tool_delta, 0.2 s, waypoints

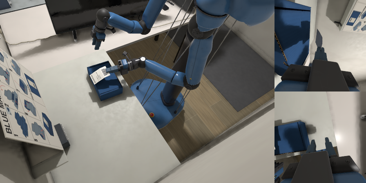R -170 924 891, -25 96 -12, -45 -1 89, 34. L -76 936 702, -95 12 -29, -11 -99 -5, 0. Base. Camera 1877, 9 85 52, 99 -11 0

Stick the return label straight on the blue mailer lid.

R500500500 L473493479497496500500 B500500500
